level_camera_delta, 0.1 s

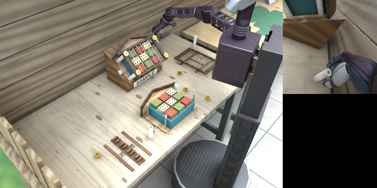R 101 992 1632, 0 100 0, -96 0 -27, 31, tips 12 17 104, 20 61 105, 5 61 105, -9 34 56, -18 33 50. Base. Camera 1076, 0 67 74, 100 0 0

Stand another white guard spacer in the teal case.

R500504500500500500492t500504500i500495500m500495500r500500499l500500500 B500500500
